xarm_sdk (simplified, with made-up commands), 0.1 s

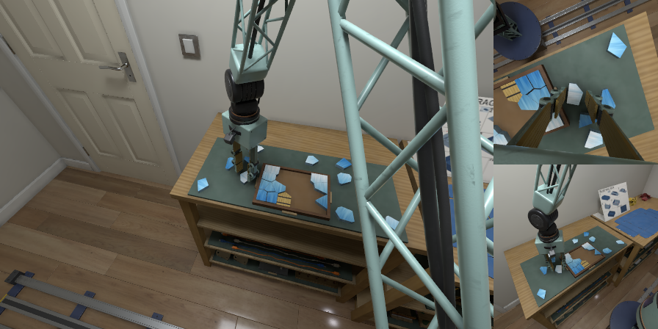R 584 371 56, -1 0 -100, 50 86 -1, 53. Camera 58 230 674, 66 17 -73, 25 -97 0
arm.set_servo_cartesian([584.2, 371.2, 55.8, -179.7, -0.2, 149.8])
arm.set_gripper_position(256)

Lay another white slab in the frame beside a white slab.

arm.set_servo_cartesian([583.2, 371.0, 44.6, -179.9, -0.1, 149.8])
